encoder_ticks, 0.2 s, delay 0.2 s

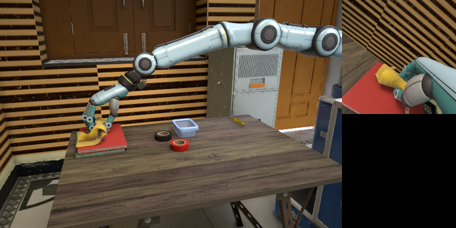R joints -87 83 -9 34 9 26 -11, 265 1067 600, -1 16 -99, -5 99 16, 10, tips 19 54 145, 25 81 148, 5 83 148, -15 84 144, -33 82 130. Camera -599 1057 911, 92 -25 -30, -26 -97 -1
1053,2989,1943,2440,2145,2349,1918,10,19,54,145,25,81,148,5,83,148,-15,84,144,-33,82,130

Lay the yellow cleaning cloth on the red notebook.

1053,2998,1939,2424,2128,2389,1933,0,19,60,142,25,76,147,5,83,147,-15,83,144,-32,82,130
